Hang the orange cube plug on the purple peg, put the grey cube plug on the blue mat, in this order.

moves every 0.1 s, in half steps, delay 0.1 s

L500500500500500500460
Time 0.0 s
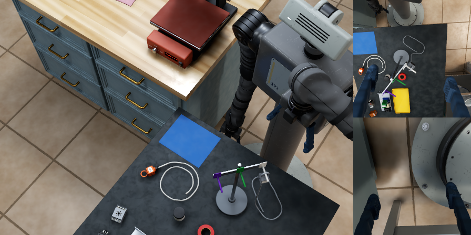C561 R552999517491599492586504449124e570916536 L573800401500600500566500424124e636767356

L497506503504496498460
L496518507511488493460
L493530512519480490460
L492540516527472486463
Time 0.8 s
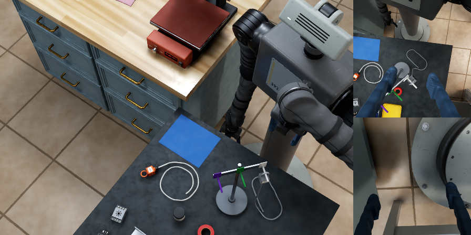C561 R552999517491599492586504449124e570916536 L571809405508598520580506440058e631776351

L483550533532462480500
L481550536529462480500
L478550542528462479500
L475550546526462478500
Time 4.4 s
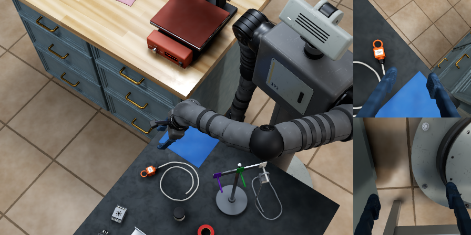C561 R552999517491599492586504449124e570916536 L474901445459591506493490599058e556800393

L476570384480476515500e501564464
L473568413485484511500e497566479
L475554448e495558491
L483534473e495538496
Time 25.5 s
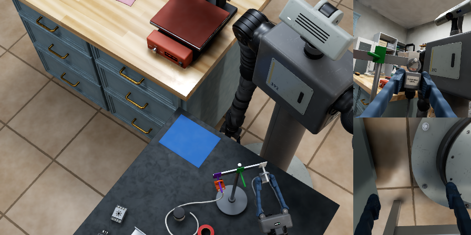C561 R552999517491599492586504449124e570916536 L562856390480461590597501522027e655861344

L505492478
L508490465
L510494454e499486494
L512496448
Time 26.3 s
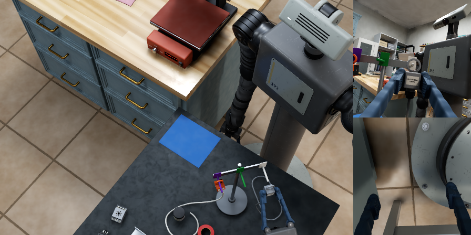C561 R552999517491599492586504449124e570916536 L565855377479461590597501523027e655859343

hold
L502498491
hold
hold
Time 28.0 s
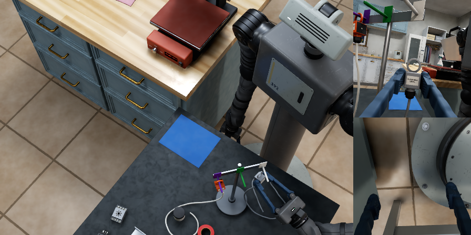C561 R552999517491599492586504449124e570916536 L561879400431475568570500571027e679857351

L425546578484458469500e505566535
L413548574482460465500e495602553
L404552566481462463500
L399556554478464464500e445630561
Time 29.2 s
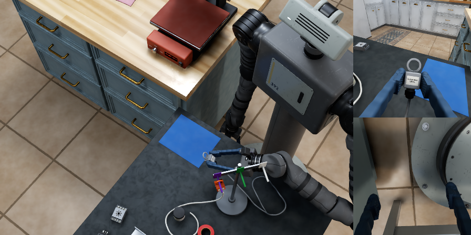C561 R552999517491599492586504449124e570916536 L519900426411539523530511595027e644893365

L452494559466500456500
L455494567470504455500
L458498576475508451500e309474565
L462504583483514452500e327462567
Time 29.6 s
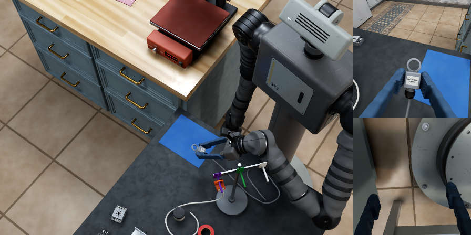C561 R552999517491599492586504449124e570916536 L511900435423562515533520592027e613894370

L470510584490522453500e358458559
L476520582497528456500
L483534577503534459500
L487550569508536462500
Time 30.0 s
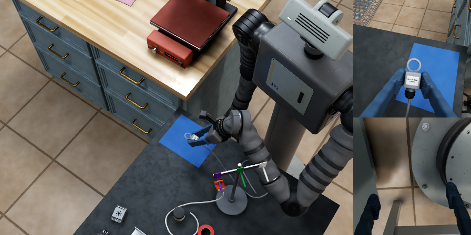C561 R552999517491599492586504449124e570916536 L505902449445582517550515585027e586886381

L487570554507532464500e461492538
L488586534501526467500e474504538
L490594518499518476500
L495590509
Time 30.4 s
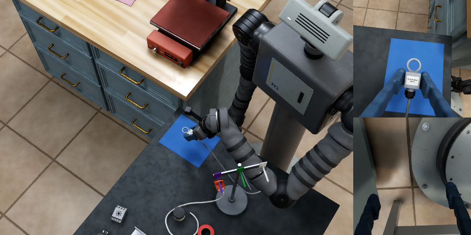C561 R552999517491599492586504449124e570916536 L503912457464590526564503577027e581885386

L499574504
L502556501
L501534498
hold
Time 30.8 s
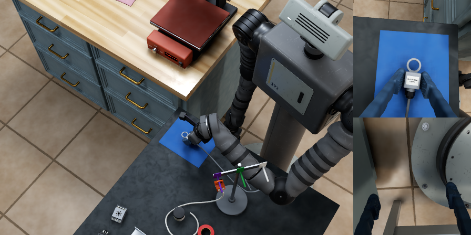C561 R552999517491599492586504449124e570916536 L502924458471592527567500574027e582889389

hold
hold
hold
L500500500500500500540
L500500500500500500540
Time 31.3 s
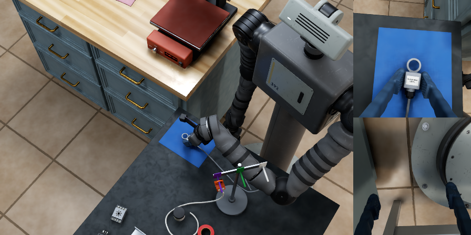C561 R552999517491599492586504449124e570916536 L502926458471592527567500574027e583890389

L500500500500500500540
L500500500500500500540
L500500500500500500540
L500500500500500500540
L500500500500500500516
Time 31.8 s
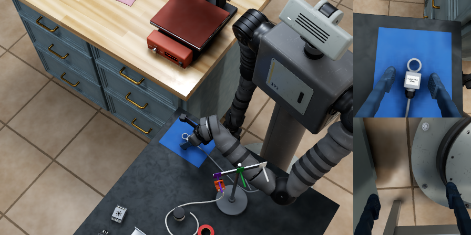C561 R552999517491599492586504449124e570916536 L502926458471592527567500574067e583890389

hold
hold
hold
L500496500
L505472504
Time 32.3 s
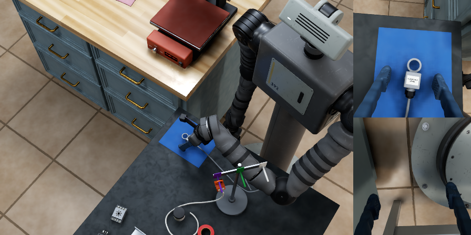C561 R552999517491599492586504449124e570916536 L502926458471592527567500574080e583890389

L514442509e484480492
L533418522
L553410536
L561418540
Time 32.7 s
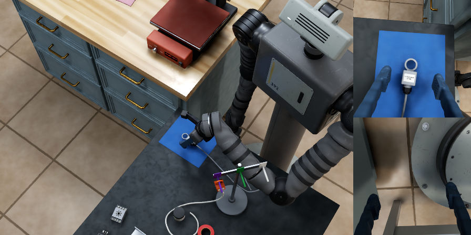C561 R552999517491599492586504449124e570916536 L504919460470592527567500574080e581888388

L556434536
L539458525
hold
hold
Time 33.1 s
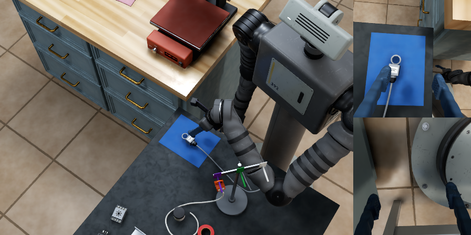C561 R552999517491599492586504449124e570916536 L513908465470592527567500574080e578882386

hold
hold
hold
hold
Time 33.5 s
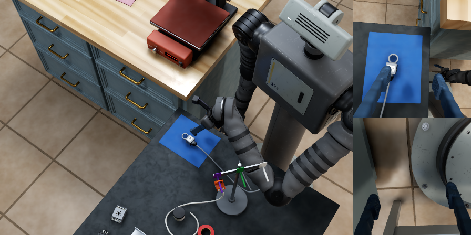C561 R552999517491599492586504449124e570916536 L514907466471592527567500574080e577881386

hold
hold
hold
hold
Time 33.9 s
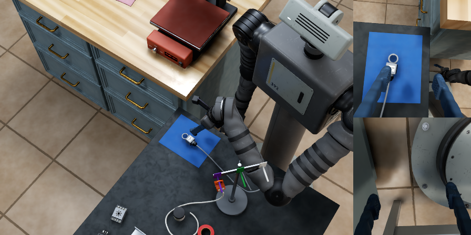C561 R552999517491599492586504449124e570916536 L514907466471592527567500574080e577881386

hold
hold
hold
hold
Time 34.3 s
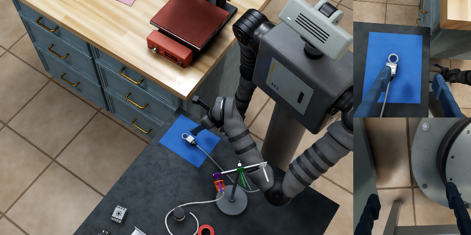C561 R552999517491599492586504449124e570916536 L514907466471592527567500574080e577881386

done
